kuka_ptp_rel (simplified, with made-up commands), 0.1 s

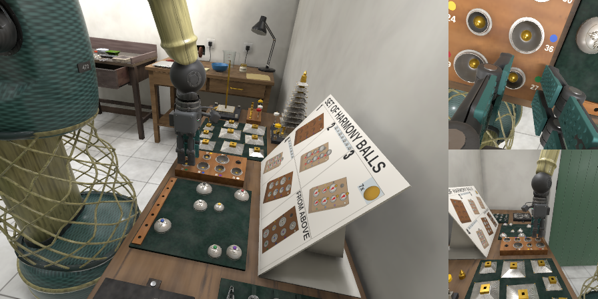R joints 141 1 10 127 -28 -16 37, 575 -152 66, 1 0 -100, -6 -100 0, 33. Torso joints 578. Camera 705 -696 429, -4 86 -52, 99 10 8

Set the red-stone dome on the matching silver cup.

PTP_REL {A1 -0.70, A2 1.32, A3 -0.32, A4 -2.43, A5 -0.16, A6 -1.94, A7 -1.31}
GRIP(40.3)
